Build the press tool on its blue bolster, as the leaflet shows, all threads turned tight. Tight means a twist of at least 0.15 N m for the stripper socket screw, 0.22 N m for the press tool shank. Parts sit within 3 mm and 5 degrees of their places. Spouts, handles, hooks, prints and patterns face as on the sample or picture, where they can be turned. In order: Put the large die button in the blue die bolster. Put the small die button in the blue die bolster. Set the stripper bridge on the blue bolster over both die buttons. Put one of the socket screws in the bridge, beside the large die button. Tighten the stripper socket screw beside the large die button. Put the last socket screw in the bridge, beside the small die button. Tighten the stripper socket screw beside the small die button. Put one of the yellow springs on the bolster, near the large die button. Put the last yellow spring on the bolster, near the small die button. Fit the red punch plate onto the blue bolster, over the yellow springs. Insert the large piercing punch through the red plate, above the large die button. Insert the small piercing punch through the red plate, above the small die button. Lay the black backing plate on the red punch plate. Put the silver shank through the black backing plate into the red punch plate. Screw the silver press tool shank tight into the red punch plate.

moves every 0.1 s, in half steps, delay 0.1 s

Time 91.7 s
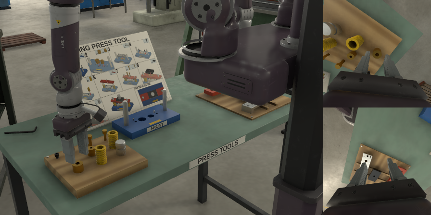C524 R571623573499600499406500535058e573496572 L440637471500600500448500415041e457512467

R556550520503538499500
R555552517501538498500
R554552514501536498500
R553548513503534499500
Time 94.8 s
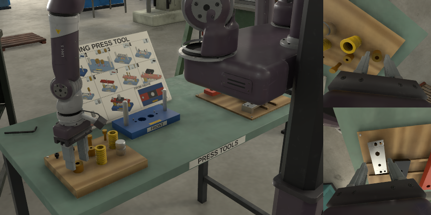C524 R590641578500600500431500573058e591514582 L439643471500600500448500415041e455518467

L503502499
hold
L501498498500500500460
L501498498500500500460
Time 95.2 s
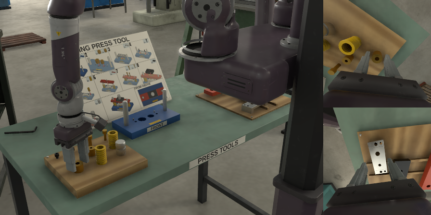C524 R590641578500600500431500573058e591514582 L439643471500600500448500415034e455518467

L500498500500500500466
hold
hold
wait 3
L501486498
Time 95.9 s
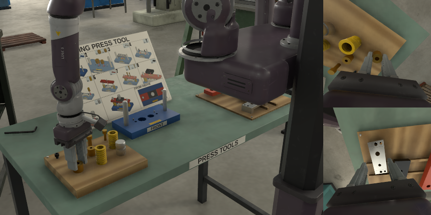C524 R590641578500600500431500573058e591514582 L439643471500600500448500415028e455518467

L503472499
L509448505500498500500
L517430515500494500500
L539428533500484500500
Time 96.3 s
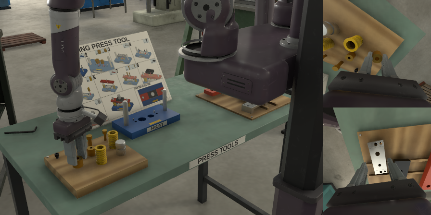C524 R590641578500600500431500573058e591514582 L440635472500600500449500414028e458509468

L559440550500476500500
L575458562500470500500
L583476564501468498500
L585488564501468498500
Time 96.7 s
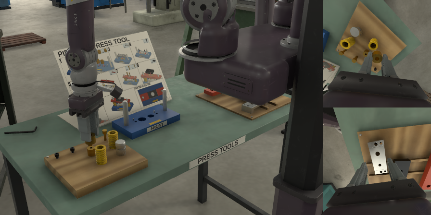C524 R591641578500600500431500573058e591514582 L453625483499600500465499406028e467499479

L589498561501468498500
L585504564500466500500
L581506568500466500500
L574508575501468498500
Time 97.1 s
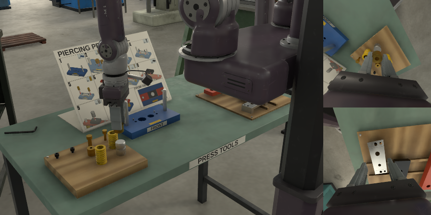C524 R590641578500600500431500573058e591514582 L471625497499600500489500401028e480499494

L565510582501468498500e571514553
L556514588501466498500
L541514595500466500500
L523512605502468501500
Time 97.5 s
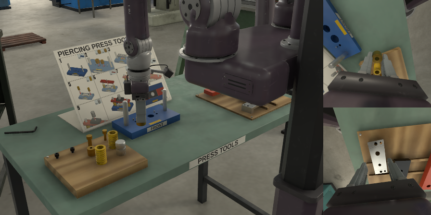C524 R591641578500600500431500573058e591514582 L485628514500600500513500401028e490502510

L506514609502468501500
L488516608500466500500
L474518604499466502500
L470526587502472501500
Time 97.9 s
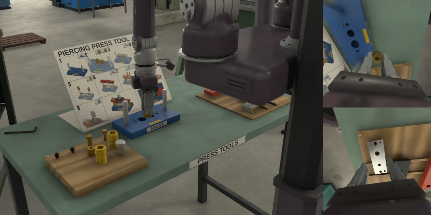C524 R591641579500600500431500573058e591514582 L486631537500600499537499407028e494508521

L472534569503476502500
L480532541503484502500
L489526519
L497514505
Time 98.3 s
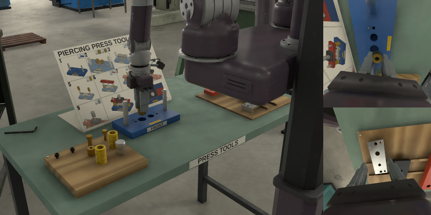C524 R591641579500600500431500573058e591514582 L481638550499600500550500413028e493518524

hold
hold
hold
hold
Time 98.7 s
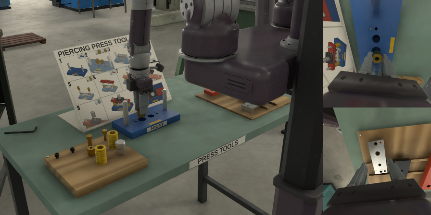C524 R591641579500600500431500573058e591514582 L481639550499600500550501413028e493519524

hold
L498498496
hold
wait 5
L502504504501500498500
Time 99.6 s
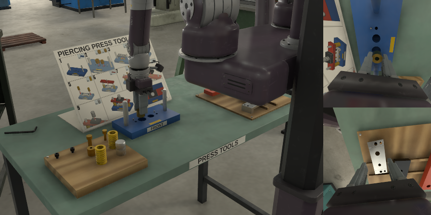C524 R591641579500600500431500573058e591514582 L480639550499600500550501413028e493519524

L505512508502500497500
L504516505502500497500
L501516503
L501516498
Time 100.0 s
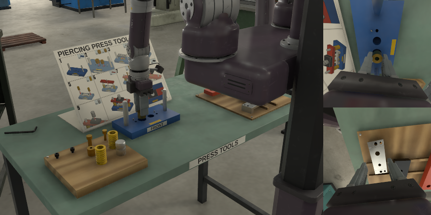C524 R591641579500600500431500573058e591514582 L481642552501600501550500413028e493522525

L501516498
L499518497
L499524497
L499528497
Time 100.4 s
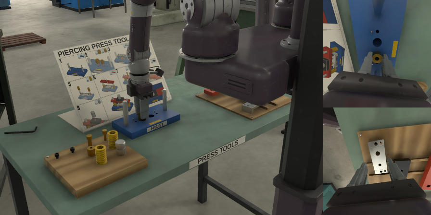C524 R591641578499600500431500573058e591514582 L481645552501600501550501413028e492525525

L499530497
L499524497
hold
L499510497
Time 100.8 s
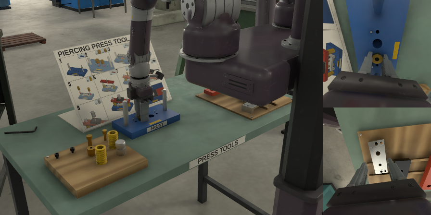C524 R591641578499600500431500573058e591514582 L481647552501600501550501413029e492527525

L499504497
L499498497
L499494497
L499492497
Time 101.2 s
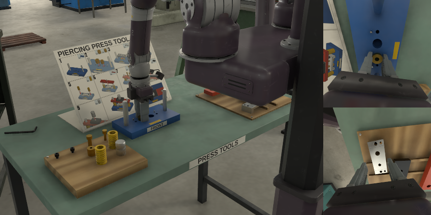C524 R591642579500600500431500573058e591514582 L481647552501600501550501413028e493527525

hold
hold
L500498496
hold
hold
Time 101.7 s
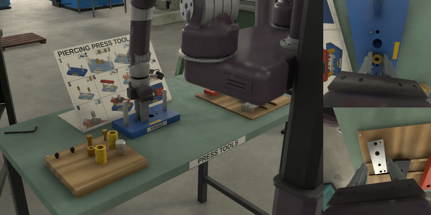C524 R591641579500600500431500573058e591514582 L481647552501600501550501413028e492527525

L500498496500500500500
L499498497
hold
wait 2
L499498497500500500511
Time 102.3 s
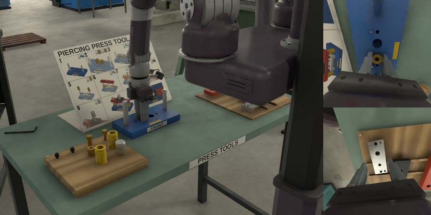C524 R591641579500600500431500573058e591514582 L481647552501600501550501413028e492527525

hold
hold
hold
L501496498
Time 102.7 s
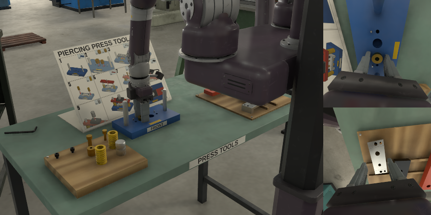C524 R591641579500600500431500573058e591514582 L481647552501600501550501413039e492527525

L501484498
L500470496
L502454489501498498500
L504444474501498498496
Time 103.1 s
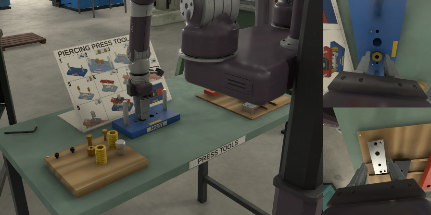C524 R591641579500600500431500573058e591514582 L481642551501600501550501414039e492521524

L505448445500496500500
L506460417497494501500
L498472403497494501500
L487480398498494499500
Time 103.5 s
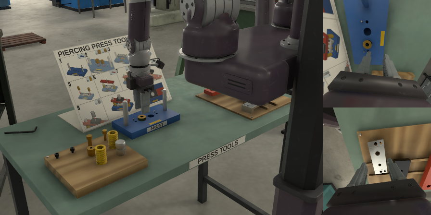C524 R591641578500600500431500573058e591514582 L482633536501600501553501415035e490509519

L472486399500492500500
L460488401499492502500
L449488406497494501500
L442488411498494499500
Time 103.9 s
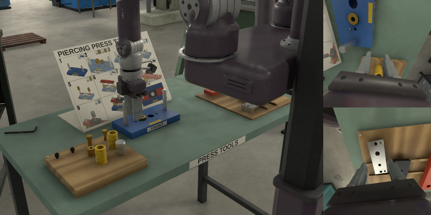C524 R591641578500600500431500573058e591514582 L473630516500600501557500418035e480504507

L434490420500494500500
L426490425500492500500
L423492430500492500500
L422498436499494502500
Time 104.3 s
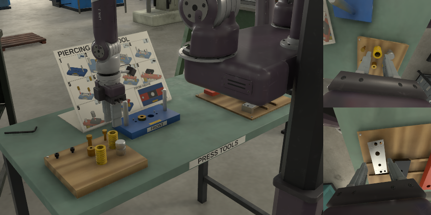C524 R591641578500600500431500573058e591514582 L457627501501600501561500421035e468502493

L427508446499494502500
L442518458499494502500
L464524474
L484522488
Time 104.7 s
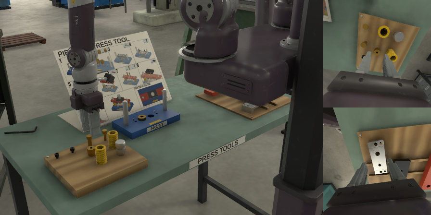C524 R590641578500600500431500573058e591514582 L445631492500600500564500423035e461506485

L498512496
L501504498
hold
hold
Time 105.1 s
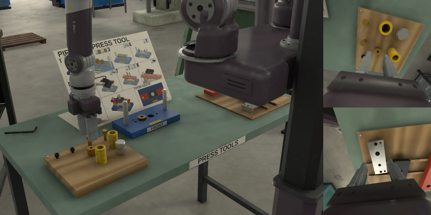C524 R591641578500600500431500573058e591514582 L445632492500600500564500423035e460508484

hold
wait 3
L503498499
hold
hold
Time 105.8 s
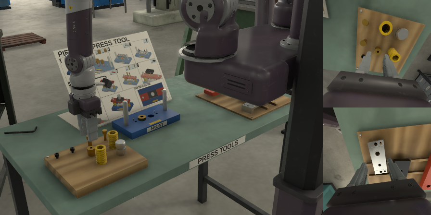C524 R590641578500600500431500573058e591514582 L445632492500600500564500423035e460508485

hold
L501510498
L504522498
L504536498
L504544498
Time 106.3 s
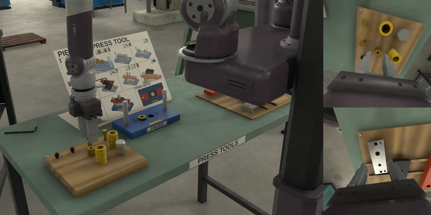C524 R591641578500600500431500573058e591514582 L445636492500600500564500423035e459512485

L504538498
L501524498
L501510498
hold
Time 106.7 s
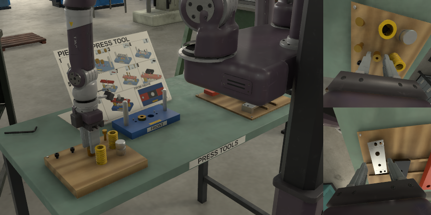C524 R590641578500600500431500573058e591514582 L445643492500600500564500423035e458518486

hold
L501498498500500500464
hold
hold
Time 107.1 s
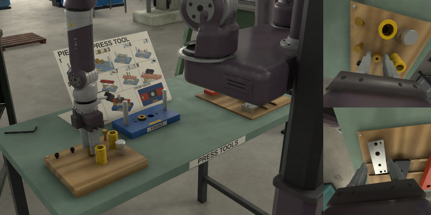C524 R591641578500600500431500573058e591514582 L445643492500600500564500423023e458518486

hold
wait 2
L500486500
L500472500
L501452498
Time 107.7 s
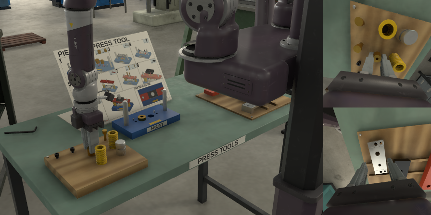C524 R590641578500600500431500573058e591514582 L445642492500600500564500423023e458515486

L503438499
L511430509
L526436523
L548454543
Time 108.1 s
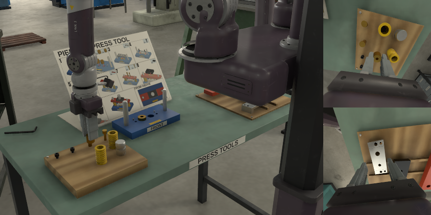C524 R590641578500600500431500573058e591514582 L447629493499600500564501423023e463502486

L567474564
L576492574
L579504578
L575510581
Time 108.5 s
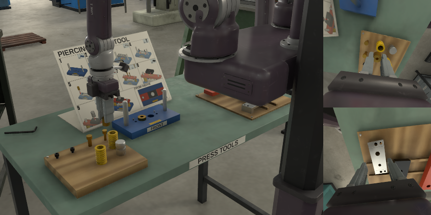C524 R591641578500600500431500573058e591514582 L461624507499600500564500423023e475499499

L571512583
L567512585
L563512590
L557514595
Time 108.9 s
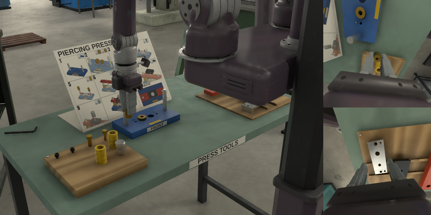C524 R591641578500600500431500573058e591514582 L476627526499600500564500423023e487503513

L550514598
L542518600
L533524600
L522536583
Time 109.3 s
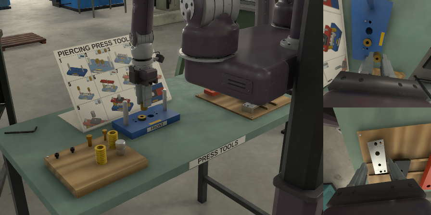C524 R591641579500600500431500573058e591514582 L486630547500600499564500423023e498511523

L514546562
L506544532
L501534510
L500516500
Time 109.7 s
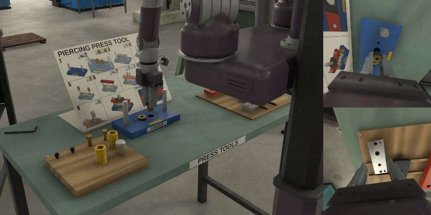C524 R591641579500600500431500573058e591514582 L488639558500600500564500423023e500522526

L499504497
hold
hold
hold
hold
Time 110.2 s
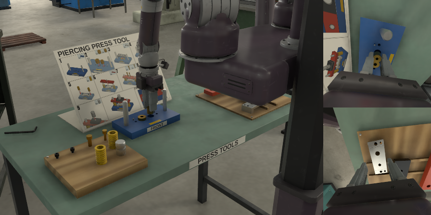C524 R591641579500600500431500573058e591514582 L488641558500600500564500423023e500522526

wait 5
L502506497
L504512498
L504516498503500499500
L501518498
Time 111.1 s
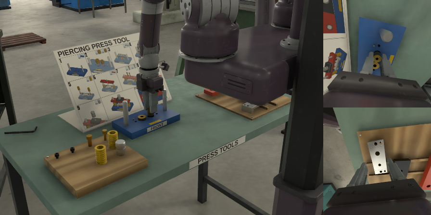C524 R591641579500600500431500573058e591514582 L489643558500600501564500423023e500524527

L499522497
L499524497
L499528497
L499530497
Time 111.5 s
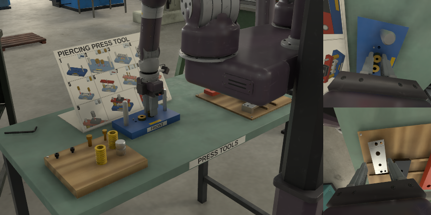C524 R591641578499600500431500573058e591514582 L489646558500600501564501423024e499528527

hold
hold
L500510496
L500504496
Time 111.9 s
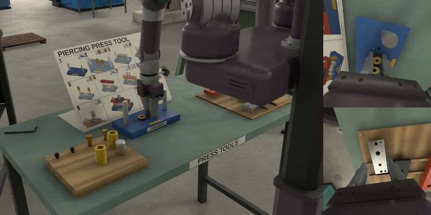C524 R591641578500600500431500573058e591514582 L489647558500600501564501423023e500529527

L500498496
L499494497
hold
L499492497
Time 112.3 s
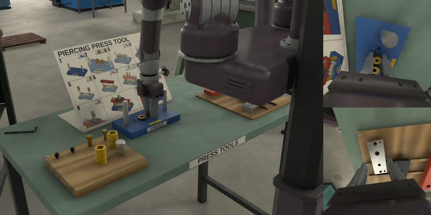C524 R591641579500600500431500573058e591514582 L489647558500600501564501423023e500528527

hold
hold
L499498497
hold
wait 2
